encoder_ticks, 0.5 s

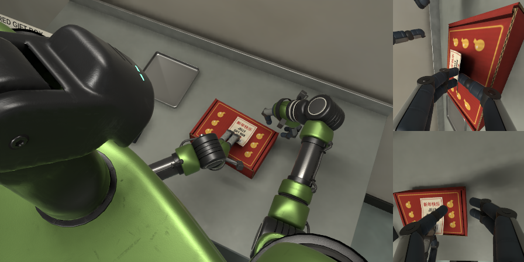R joints -13 17 84 46 -87 100, 574 -6 157, 10 15 -98, 8 -99 -14, 40, tips 0 -29 145, 12 28 146, -12 28 146. L joints -30 -15 109 -9 -81 35, 469 88 113, 82 6 -57, -57 -4 -82, 0, tips 0 6 145, 12 -7 147, -12 -8 146. Torso joints 763. Base. Camera 24 -143 1147, 35 29 -89, 61 -79 -2
1898,2242,3006,2576,1062,3185,40,0,-29,145,12,28,146,-12,28,146,1701,1877,3288,1949,1123,2448,0,0,6,145,12,-7,147,-12,-8,146,763,0,0,2048

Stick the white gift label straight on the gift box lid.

1898,2242,3007,2576,1062,3185,40,0,-29,145,12,28,146,-12,28,147,1705,1884,3269,1970,1105,2442,0,0,1,143,12,-3,145,-12,-3,144,763,0,0,2048
